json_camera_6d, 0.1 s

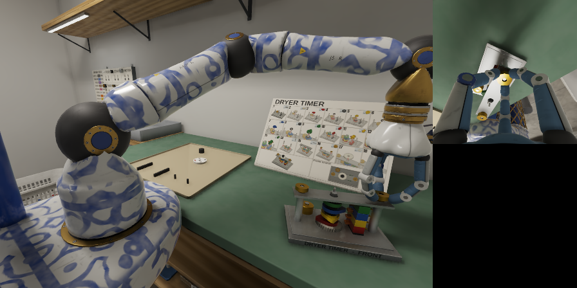R 338 100 402, 0 96 29, -32 28 -91, 22, tips 0 -18 146, 15 8 146, -19 11 146. Base. Camera 320, 0 -96 -29
{"arm": {"position": [0.338, 0.100, 0.402], "rotation": [0.947, 0.090, -0.307, -0.320, 0.275, -0.907], "gripper": 0.022, "thumb": [0.000, -0.018, 0.146], "index": [0.015, 0.008, 0.146], "middle": [-0.019, 0.011, 0.146]}, "base": [0.000, 0.000, 0.000]}

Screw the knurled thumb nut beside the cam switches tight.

{"arm": {"position": [0.337, 0.100, 0.402], "rotation": [0.667, 0.212, -0.714, -0.745, 0.195, -0.638], "gripper": 0.007, "thumb": [0.000, -0.008, 0.142], "index": [0.002, 0.000, 0.139], "middle": [-0.005, 0.003, 0.140]}, "base": [0.000, 0.000, 0.000]}
